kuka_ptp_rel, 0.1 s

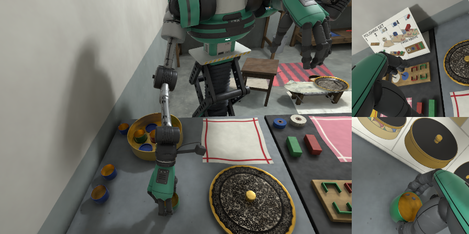R joints 26 26 1 66 9 -59 23, 571 -471 27, -1 -1 -100, 85 -52 0, 47, tips 15 15 124, 24 76 126, 6 76 125, -10 40 62, -21 40 56. L joints 87 7 -64 92 46 -105 68, 491 -74 385, 0 0 -100, -100 0 0, 96, tips 15 12 123, 21 -106 124, 4 -106 125, -13 -107 122, -28 -104 102. Torso joints 337. Base. Camera 838 -465 586, -75 15 -64, 29 95 -12

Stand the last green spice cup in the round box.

R: PTP_REL {A1 -0.07, A2 0.47, A3 0.34, A4 2.22, A5 0.38, A6 -2.20, A7 -0.12}
R: GRIP(31.5)
R: SET_ring({ring_x 0.0, ring_y 0.0, ring_z -1.3})
R: SET_little({little_x -0.6, little_y -0.1, little_z -1.2})
L: PTP_REL {A1 -0.01, A2 0.03, A3 0.01, A4 0.09, A5 0.01, A6 -0.04, A7 0.03}
